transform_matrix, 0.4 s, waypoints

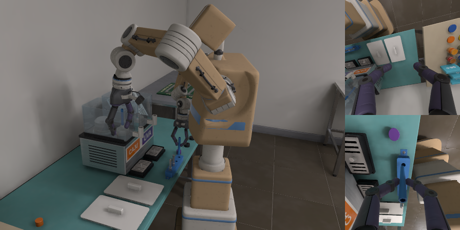R 175 -268 117, 6 21 -98, -97 26 -1, 10, tips 0 -13 146, 0 13 146. L 347 330 474, 8 -3 -100, 42 91 0, 48, tips 0 33 146, 0 -32 146. Base. Camera 106 1172 868, 7 -93 -37, -100 -9 3
right matrix: -0.247 -0.967 0.063 0.175 -0.945 0.255 0.206 -0.268 -0.215 -0.008 -0.977 0.117; gripper: 0.010; thumb: 0.000 -0.013 0.146; index: 0.000 0.013 0.146
left matrix: -0.902 0.424 0.083 0.347 0.423 0.906 -0.035 0.330 -0.090 0.004 -0.996 0.474; gripper: 0.048; thumb: 0.000 0.033 0.146; index: 0.000 -0.032 0.146
base: 0.000 0.000 0.000

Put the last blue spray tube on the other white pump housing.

right matrix: -0.248 -0.967 0.059 0.227 -0.945 0.255 0.204 -0.256 -0.212 -0.005 -0.977 0.193; gripper: 0.000; thumb: 0.000 -0.007 0.144; index: 0.000 0.003 0.143
left matrix: -0.902 0.424 0.083 0.347 0.423 0.906 -0.035 0.330 -0.090 0.003 -0.996 0.474; gripper: 0.049; thumb: 0.000 0.033 0.145
